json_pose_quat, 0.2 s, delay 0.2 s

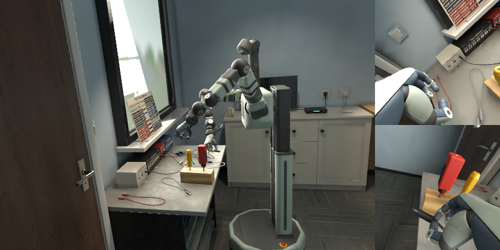R 325 133 134, -39 32 -86, 63 78 0, 0, tips 14 30 90, 16 45 92, 5 37 54, -8 36 48. L 481 385 306, -3 -17 -98, -99 16 0, 10, tips 15 -24 90, 14 -55 91, 5 -37 62, -8 -34 56. Base. Camera 341 1750 739, 8 -96 -25, -99 -6 -8
{"right": {"position": [0.325, 0.133, 0.134], "rotation": [0.246, -0.322, -0.910, -0.086], "gripper": 0.000, "thumb": [0.014, 0.030, 0.090], "index": [0.016, 0.045, 0.092], "middle": [0.005, 0.037, 0.054], "ring": [-0.008, 0.036, 0.048]}, "left": {"position": [0.481, 0.385, 0.306], "rotation": [0.067, 0.645, -0.759, 0.058], "gripper": 0.010, "thumb": [0.015, -0.024, 0.090], "index": [0.014, -0.055, 0.091], "middle": [0.005, -0.037, 0.062], "ring": [-0.008, -0.034, 0.056]}, "base": [0.000, 0.000, 0.000]}

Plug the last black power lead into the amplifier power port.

{"right": {"position": [0.329, 0.116, 0.141], "thumb": [0.015, 0.033, 0.089], "index": [0.017, 0.042, 0.090]}, "left": {"position": [0.481, 0.386, 0.305], "gripper": 0.009, "middle": [0.005, -0.037, 0.063]}}
